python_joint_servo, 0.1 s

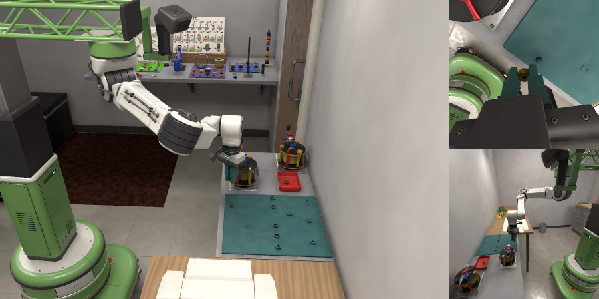R joints 50 88 -119 133 67 -70 34, 707 35 113, 0 0 -100, 81 -59 0, 15. Torso joints 490. Base. Camera 784 -1064 897, -8 86 -51, 100 10 1
arm.servo_j([0.878, 1.537, -2.083, 2.321, 1.177, -1.230, 0.585])
arm.gripper.move(0.015)
torso.move(0.490)
base.move(0.000, 0.000, 0.000)

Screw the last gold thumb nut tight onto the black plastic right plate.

arm.servo_j([0.781, 1.564, -1.987, 2.264, 1.290, -1.261, 0.592])
arm.gripper.move(0.000)
